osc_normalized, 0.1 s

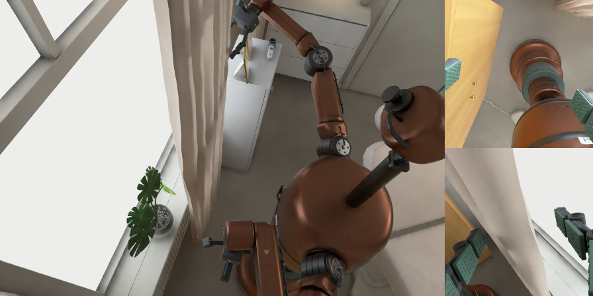R 592 -494 1556, 40 77 -50, 89 -45 1, 95. L 329 262 1343, 0 0 -100, 0 -100 0, 138. Camera 343 486 2389, 11 -51 -85, -96 -29 5

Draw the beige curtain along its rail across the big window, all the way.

[0.001, -0.012, 0.000, 0.000, 0.000, 0.000, -0.25, 0.000, 0.000, 0.000, 0.000, 0.000, 0.000, -1.00]
